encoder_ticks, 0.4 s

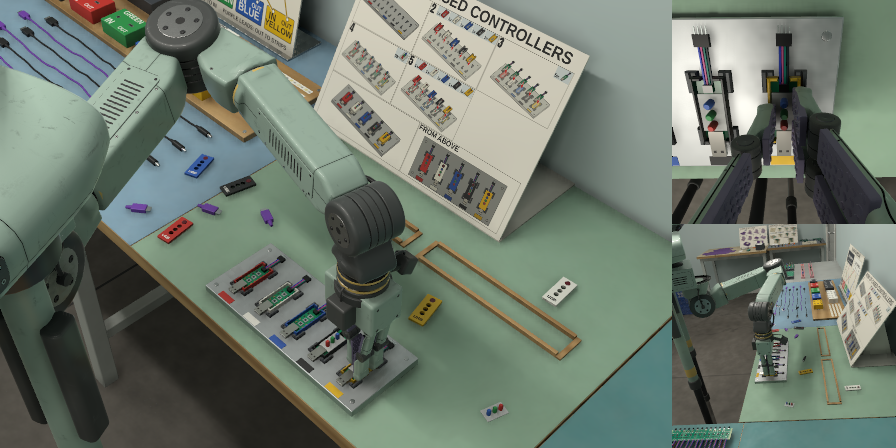R joints -1 103 90 126 79 82 -100, 404 -346 37, 0 0 -100, -41 -91 0, 12. Torso joints 605. Base. Camera -309 -611 1006, 66 28 -69, 39 -92 0
2038,3222,3073,3480,2950,2982,912,12,605,0,0,2048

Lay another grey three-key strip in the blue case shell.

2037,3229,3061,3476,2937,2989,916,12,605,0,0,2048
